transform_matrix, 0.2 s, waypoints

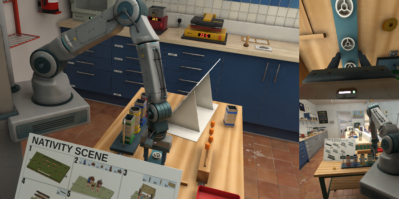R 306 -402 14, 1 0 -100, -64 77 -1, 56. Base. Camera -248 -1070 714, 54 71 -45, 82 -57 8
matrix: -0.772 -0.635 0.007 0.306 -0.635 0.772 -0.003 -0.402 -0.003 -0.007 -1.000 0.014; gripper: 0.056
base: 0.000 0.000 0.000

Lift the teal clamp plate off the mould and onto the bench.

matrix: -0.771 -0.636 0.008 0.306 -0.636 0.771 -0.005 -0.402 -0.002 -0.009 -1.000 0.014; gripper: 0.076
